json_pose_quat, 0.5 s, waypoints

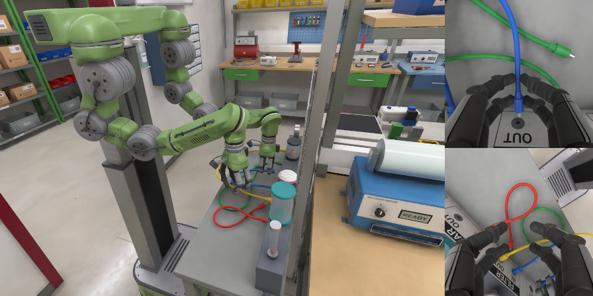R 433 -125 150, 0 0 -100, -83 56 0, 31, tips 19 -23 146, 18 24 146, -18 24 146, -18 -24 146. L 493 135 46, -1 0 -100, -1 100 0, 3, tips 19 8 147, 18 -11 148, -18 -13 146, -18 13 146. Base. Camera 636 -713 681, -33 79 -52, 93 35 -5
{"right": {"position": [0.433, -0.125, 0.150], "rotation": [0.000, 0.470, -0.883, -0.001], "gripper": 0.031, "thumb": [0.019, -0.023, 0.146], "index": [0.018, 0.024, 0.146], "middle": [-0.018, 0.024, 0.146], "ring": [-0.018, -0.024, 0.146]}, "left": {"position": [0.493, 0.135, 0.046], "rotation": [0.004, 0.007, -1.000, 0.001], "gripper": 0.003, "thumb": [0.019, 0.008, 0.147], "index": [0.018, -0.011, 0.148], "middle": [-0.018, -0.013, 0.146], "ring": [-0.018, 0.013, 0.146]}, "base": [0.000, 0.000, 0.000]}

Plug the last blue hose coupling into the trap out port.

{"right": {"thumb": [0.019, -0.024, 0.146], "middle": [-0.018, 0.024, 0.147]}, "left": {"position": [0.499, 0.137, 0.044], "rotation": [0.001, -0.024, -1.000, 0.001], "gripper": 0.000, "thumb": [0.019, -0.033, 0.115], "index": [0.018, 0.042, 0.099], "middle": [-0.018, 0.039, 0.102], "ring": [-0.018, -0.038, 0.102]}}
